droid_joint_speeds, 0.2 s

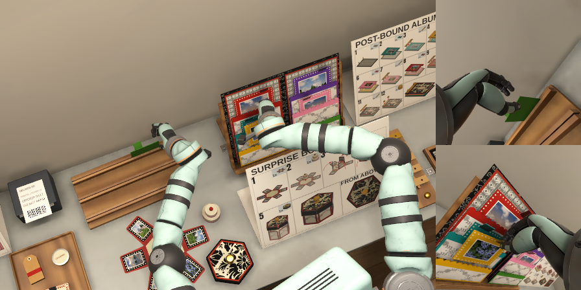R joints 108 47 -96 82 85 -86 113, 668 -160 212, 12 -12 -98, 92 -36 16, 0, tips 12 34 104, 18 42 102, 4 50 105. L joints 80 19 -50 46 31 -75 67, 760 129 124, 27 35 -90, -96 0 -29, 24, tips 13 -21 105, 20 -58 105, 5 -58 106. Torso joints 211. Base. Camera 11 247 1676, 39 -16 -91, -38 -93 0

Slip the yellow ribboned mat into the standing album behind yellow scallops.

[-0.07, -0.06, 0.01, -0.13, -0.06, 0.09, -0.09, 1.00, 0.000, 0.000, 0.000, 0.000, 0.000, 0.000, 0.000, 0.000, 0.000, 0.00, 0.00, 0.00, 0.00, 0.00, 0.00, 0.00, 0.70, 0.000, 0.000, 0.000, 0.000, 0.000, 0.000, 0.000, 0.000, 0.000, 0.000, 0.000, 0.000, 0.00]
